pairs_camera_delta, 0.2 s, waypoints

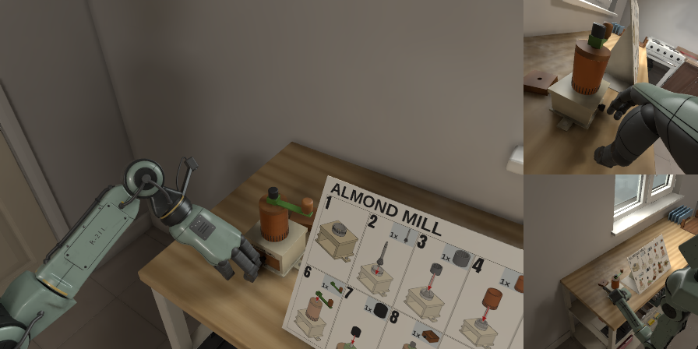R -58 179 899, 21 63 75, 80 33 -51, 69, tips 20 12 149, 31 101 150, 8 100 150, -13 48 80. Camera 727, -6 -78 -62

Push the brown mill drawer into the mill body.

position x=-15 y=+7 z=-20 rotation rx=-0.1 ry=-0.7 rz=+0.6 grip=-1 thumb thumb_x=+0 thumb_y=+0 thumb_z=+0 index index_x=+0 index_y=-1 index_z=+0 middle middle_x=+0 middle_y=+1 middle_z=+0 ring ring_x=+0 ring_y=-1 ring_z=+0
